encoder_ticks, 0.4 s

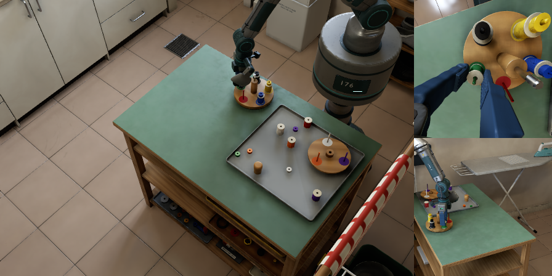R joints 63 43 109 0 28 -5, 266 -461 877, 0 1 -100, 85 53 0, 29. Torso joints 247. Base. Camera 1568 -211 2331, -55 -18 -81, -26 96 -4
2765,2543,3288,2052,2363,1988,29,247,0,0,2048

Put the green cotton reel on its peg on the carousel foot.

2764,2546,3287,2049,2362,1991,44,247,0,0,2048
